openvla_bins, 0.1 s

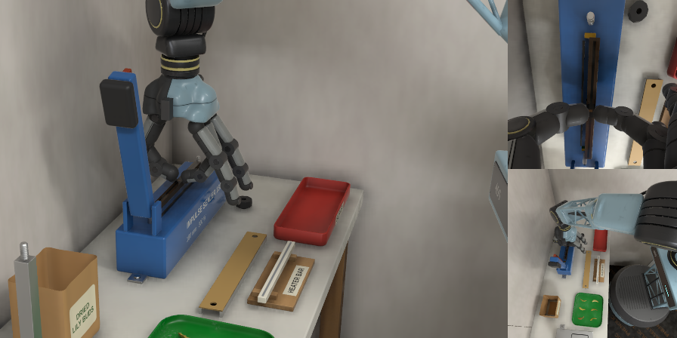R -118 16 1313, -3 93 38, 96 13 -24, 4, tips 0 -16 159, 30 100 174, 0 11 161, -30 98 175. Base. Camera 1428, 3 -93 -37

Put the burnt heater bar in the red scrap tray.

143 126 128 130 129 126 0 128 128 128 128 128 128 128 128 128 128 127 128 128 128 128
